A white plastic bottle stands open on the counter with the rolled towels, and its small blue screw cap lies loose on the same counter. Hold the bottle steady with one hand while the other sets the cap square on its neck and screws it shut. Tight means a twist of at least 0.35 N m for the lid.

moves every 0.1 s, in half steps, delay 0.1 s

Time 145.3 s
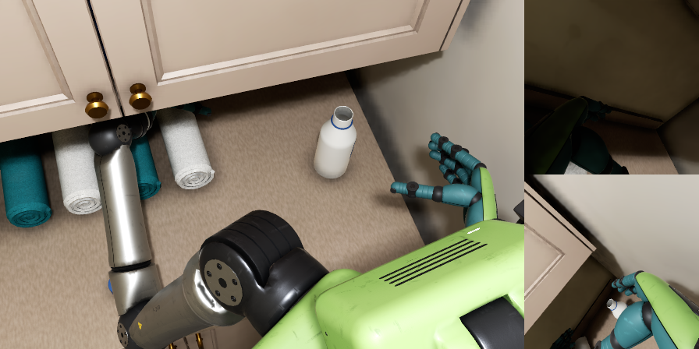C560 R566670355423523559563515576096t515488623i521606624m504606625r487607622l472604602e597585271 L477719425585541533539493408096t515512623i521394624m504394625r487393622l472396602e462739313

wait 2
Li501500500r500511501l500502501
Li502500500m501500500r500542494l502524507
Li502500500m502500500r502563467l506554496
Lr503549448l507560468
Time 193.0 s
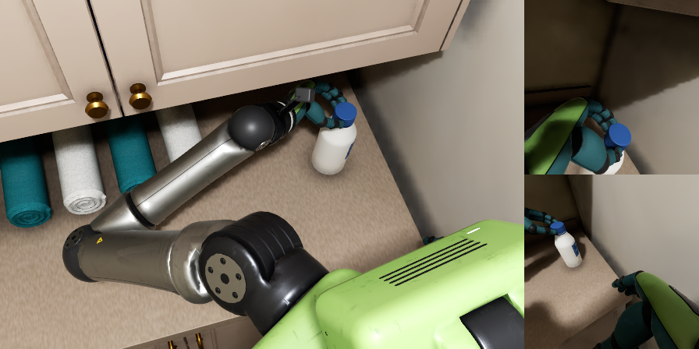C560 R574713331440578518552520583096t515487623i521606624m504606625r487607622l472604602e600592283 L546710405581559502501502400031t512472624i523425625m505428625r490457556l478458551e440717337

hold
hold
hold
hold
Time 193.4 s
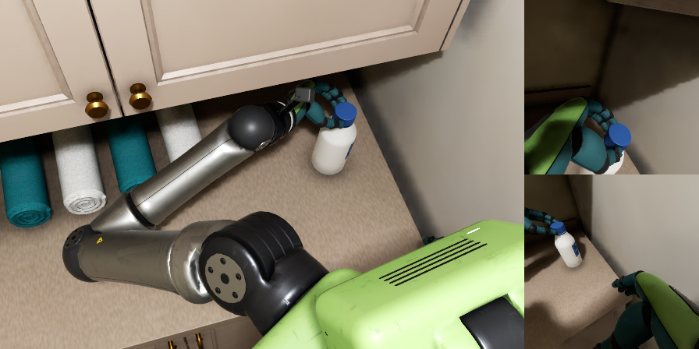C560 R574713331440578518552520583096t515487623i521606624m504606625r487607622l472604602e600592283 L546710405581559502501502400031t512472624i523425625m505428625r490457556l478458551e440717337

hold
L499500498497496497500
L500502497495492494500
L500506497496492493500
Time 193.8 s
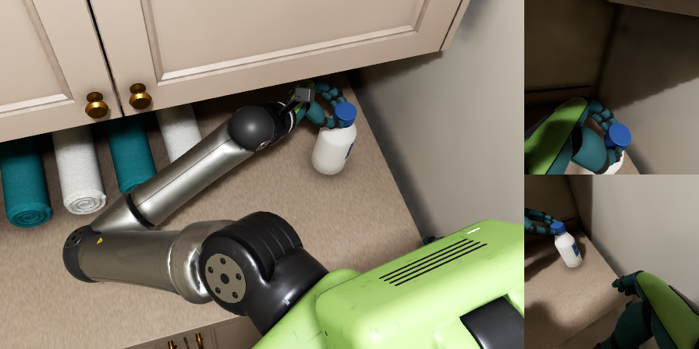C560 R574713331440578518552520583096t515487623i521606624m504606625r487607622l472604602e600592283 L546710405581559503502502400031t512472624i523425625m505427625r490457556l478458551e441717337

L500508500498494494500
L500508500
L500510500
L500500500
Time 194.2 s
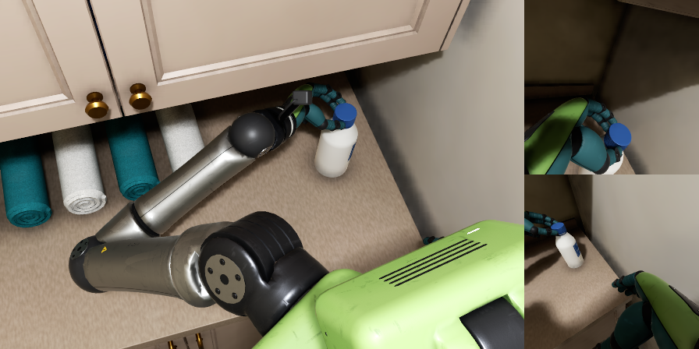C560 R574713331440578518552520583096t515487623i521606624m504606625r487607622l472604602e600592283 L546711405583555505507499400031t513472624i523425625m505427625r490457556l478458551e443721334

hold
hold
hold
hold
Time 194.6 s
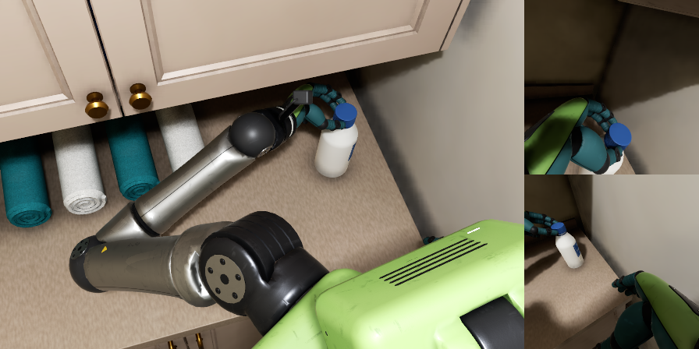C560 R574713331440578518552520583096t515487623i521606624m504606625r487607622l472604602e600592283 L546711405583555505507499400031t513472624i523425625m505427625r490457556l478458551e443721334

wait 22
Lt506461482
hold
hold
hold
hold
hold
hold
hold
hold
hold
hold
hold
hold
hold
hold
hold
hold
hold
hold
hold
hold
hold
Lt504470488i499516496m501517494
Lt501489497i500506499m500506498
Lt500501500i500499500m500499500
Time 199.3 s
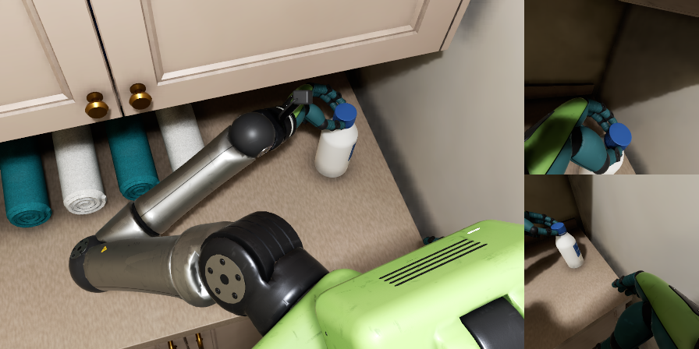C560 R574713331440578518552520583096t515487623i521606624m504606625r487607622l472604602e600592283 L546711405583555505507499400031t512472624i523425625m506427625r490457556l478458551e443720334

Lt500501500
Lt500501500i499498500m500498500
Lt500501500i500498500m499498500
Lt501506500i500495500m500494500r500501501l500501501
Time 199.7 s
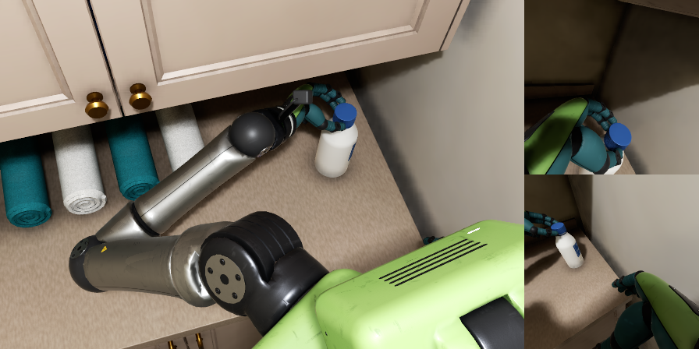C560 R574713331440578518552520583096t515487623i521606624m504606625r487607622l472604602e600592283 L546711405583555505507499400036t512475624i523422626m505425625r490457556l478458551e443720334

Lt502515500i501490500m500488500r500501502l501502504
L497500500t502518500i501486500m501486500r500502506l500501503
L479500499t502517500i500486500m501486500r500501504l501502505
L458500499i500492500m501493500r500503504l500500503
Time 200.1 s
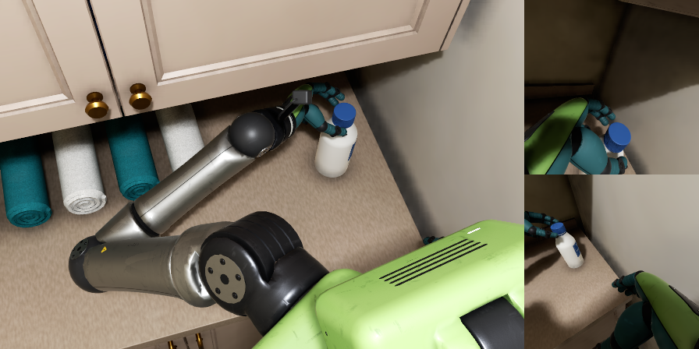C560 R574713331440578518552520583096t515487623i521606624m504606625r487607622l472604602e600592283 L545711405583555505507499400065t514491624i524409626m505411625r490459560l478459554e442720334

L438498497i500499500m501499500r500502504l500500503
L426500498i500503500l500500502
L422500499i500504500
L425498500r500499501
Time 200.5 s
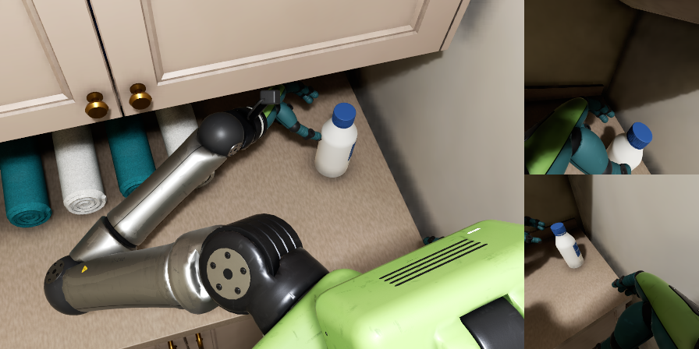C560 R574713331440578518552520583096t515487623i521606624m504606625r487607622l472604602e600592283 L531711405583556505507499400076t515498624i523407626m507408626r490461564l478460558e436716323

L439498501r500499501l501500501
L456500500r500499501
L477500501r500500501
Ll500501501
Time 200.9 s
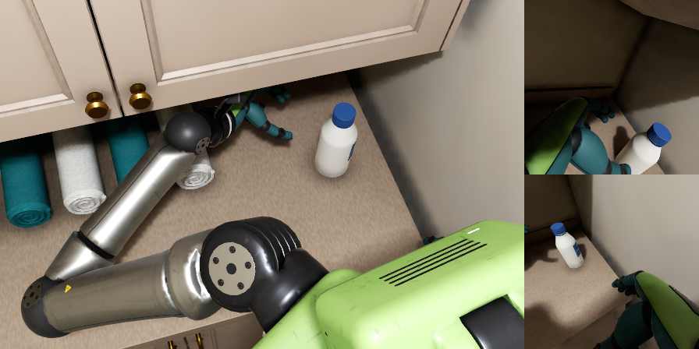C560 R574713331440578518552520583096t515487623i521606624m504606625r487607622l472604602e600592283 L519710405583556505507499400075t515498624i523408626m507408626r490460565l479460559e431710313

hold
hold
hold
hold
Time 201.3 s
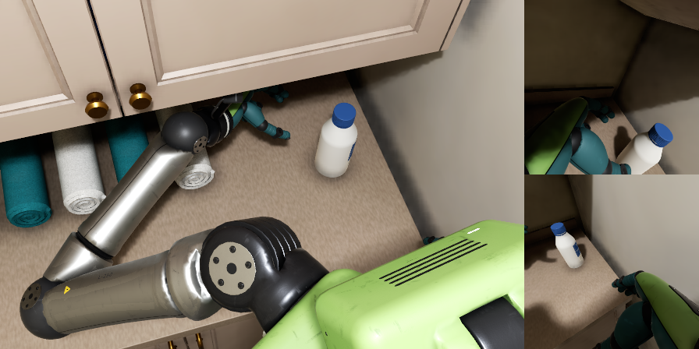C560 R574713331440578518552520583096t515487623i521606624m504606625r487607622l472604602e600592283 L519710405583556505507499400075t515498624i523408626m507408626r490460566l479461560e431710313

hold
hold
hold
hold
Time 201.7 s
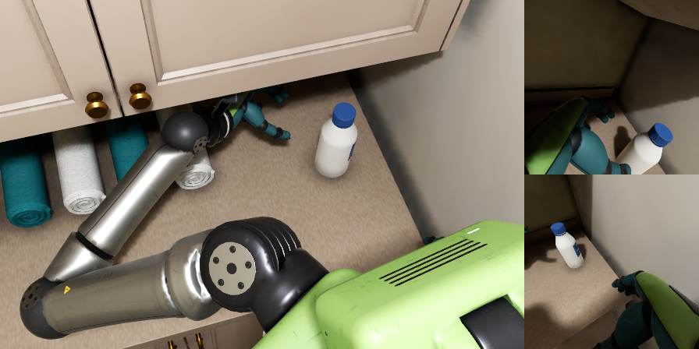C560 R574713331440578518552520583096t515487623i521606624m504606625r487607622l472604602e600592283 L519710405583556505507499400075t515498624i523408626m507408626r490460566l479461560e431710313

hold
hold
hold
hold
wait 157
done
